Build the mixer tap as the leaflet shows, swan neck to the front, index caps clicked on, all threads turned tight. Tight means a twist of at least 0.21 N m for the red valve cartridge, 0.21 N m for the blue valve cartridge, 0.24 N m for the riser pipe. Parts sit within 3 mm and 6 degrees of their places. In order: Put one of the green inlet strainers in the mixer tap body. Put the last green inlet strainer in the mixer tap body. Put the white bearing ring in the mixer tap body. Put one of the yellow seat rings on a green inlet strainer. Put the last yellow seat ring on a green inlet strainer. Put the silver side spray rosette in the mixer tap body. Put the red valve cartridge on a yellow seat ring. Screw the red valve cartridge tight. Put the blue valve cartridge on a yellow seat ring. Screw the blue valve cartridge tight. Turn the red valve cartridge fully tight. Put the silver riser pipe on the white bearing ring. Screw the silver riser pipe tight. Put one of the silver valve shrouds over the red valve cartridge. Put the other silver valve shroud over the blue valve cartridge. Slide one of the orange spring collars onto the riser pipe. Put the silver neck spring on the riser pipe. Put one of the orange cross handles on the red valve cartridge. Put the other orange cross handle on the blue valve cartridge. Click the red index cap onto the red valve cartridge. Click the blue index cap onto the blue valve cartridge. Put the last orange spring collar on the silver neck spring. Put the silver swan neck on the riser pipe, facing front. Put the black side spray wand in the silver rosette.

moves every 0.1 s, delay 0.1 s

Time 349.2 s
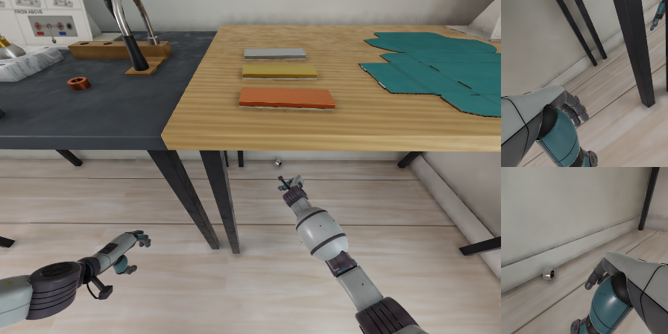C549 R554702389466582546581500559043t522515653i521601654m509554593e590642239 L400673284500600500494500400061t521483653i534402654m509402655e333537208 E500550

hold
hold
hold
hold
hold
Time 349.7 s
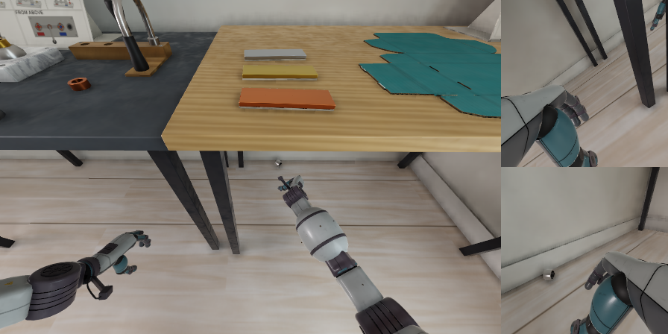C549 R554701389466582546581500559043t521515653i521601654m509554593e590642240 L400673284500600500494500400061t521483653i534402654m509402655e333537208 E500550

B503500500
B513500500
B528500500
B543500499
B552500499
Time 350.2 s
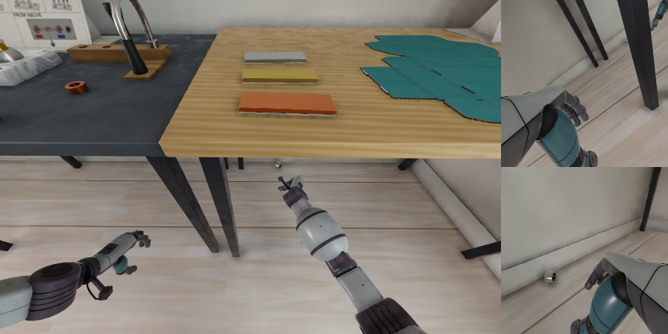C549 R554701390466582547581500559043t521515653i521601654m509554593e590642242 L400673285500600500494500400061t521483653i534402654m509402655e333538211 E500550

B554500499
B549500500
B538500500
B522500500
